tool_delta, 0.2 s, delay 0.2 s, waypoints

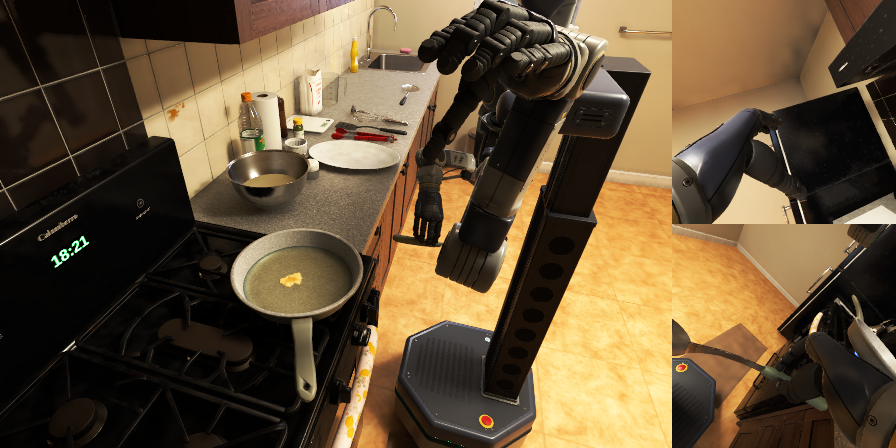R 266 685 899, -2 99 -15, -11 -15 -98, 8, tips 15 34 124, 22 57 125, 4 59 124, -13 58 120, -27 55 109. L 80 106 314, -70 47 -53, 18 84 51, 96, tips 15 12 123, 21 -106 124, 4 -106 125, -13 -107 122, -28 -104 102. Camera 1591, 0 57 82, 100 1 0

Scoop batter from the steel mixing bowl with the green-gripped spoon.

R501506455485495530492t502519493i499486494m500498499r500498499l500500500 L501500500
